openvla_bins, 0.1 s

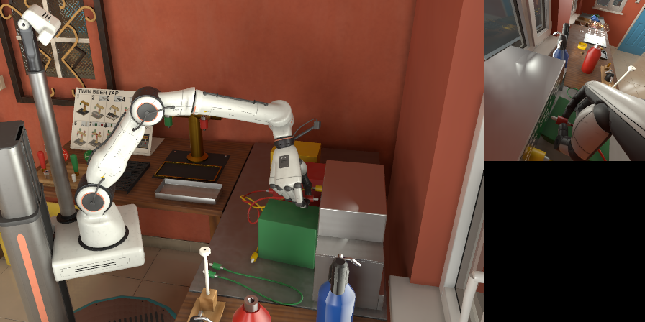R 214 130 1583, 43 74 51, -26 65 -71, 4, tips 25 48 153, 25 82 158, 9 65 87, -14 62 78, -32 61 71. Base. Camera 1072, -2 -88 -48

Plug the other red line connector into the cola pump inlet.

131 129 127 128 130 130 0 128 130 126 129 126 126 128 128 128 128 127 129 128 128 128 128 128 128
